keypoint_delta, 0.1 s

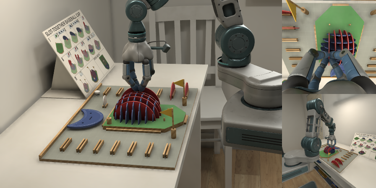R -33 553 1504, -1 100 0, -84 -1 -54, 5, tips 0 -12 157, 12 0 157, 0 12 157, -12 0 157. Base. Camera 1426, -2 36 93, 100 5 0

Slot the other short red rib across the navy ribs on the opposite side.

R500500500504500502496500498t500498500i501500501m500502500r499500500 B500500500
